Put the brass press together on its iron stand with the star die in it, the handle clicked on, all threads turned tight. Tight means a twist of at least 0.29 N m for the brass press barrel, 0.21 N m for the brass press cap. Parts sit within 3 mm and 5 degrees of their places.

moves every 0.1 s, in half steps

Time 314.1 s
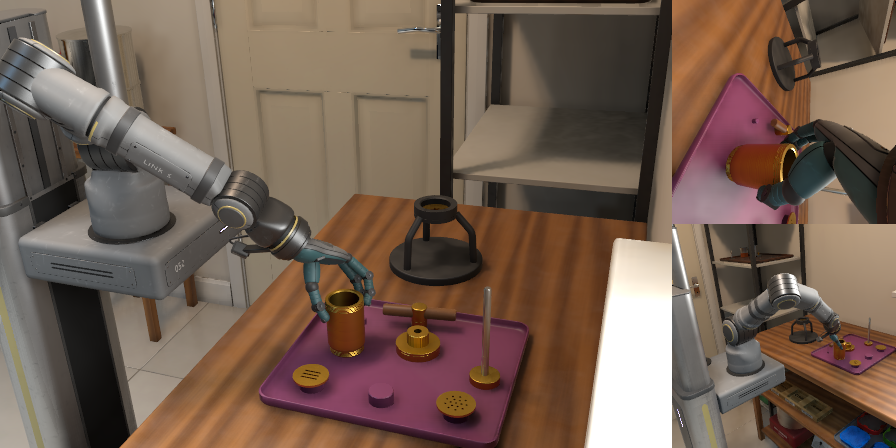C524 R495638485527589462581500559053t513507604i518572605m503573605e397553494

Rt500501500i500494500m500495500
Ri500499500m500495500
Rt500501500m501500500
Rt500512500i500494500m500498500
Rt501522497i499487499m500495499
Rt502529495i499482498m500492499
Rt502527495m500491499
Rt502527494i500481497m501490498
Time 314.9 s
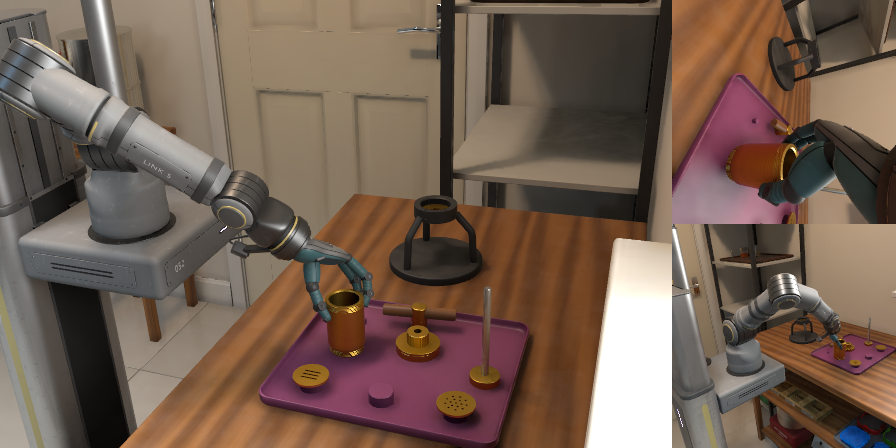C524 R495638484527589462581500559048t513510604i518570605m503570605e397553494

hold
hold
R500492500
R501482501
R509458506
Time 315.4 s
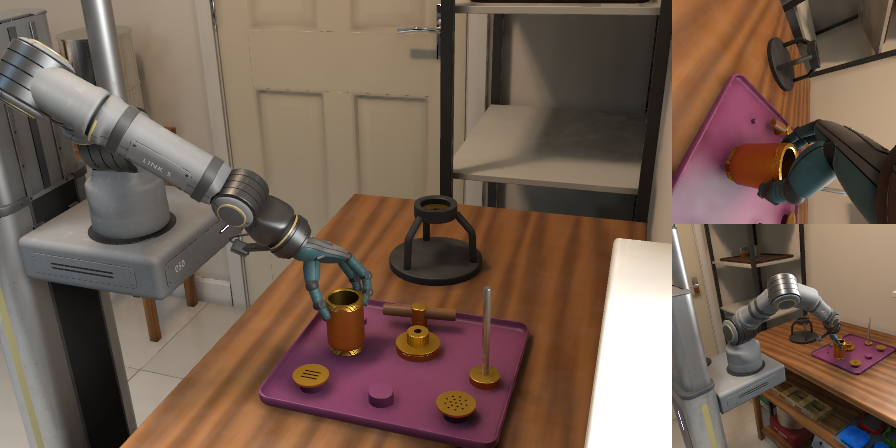C524 R495637485527589463581500559048t514509604i519570605m504570605e397553495

R518434513500498500500
R541418530500496500500
R562408548500494500500
R581412566500492500500
R589418577500492500500
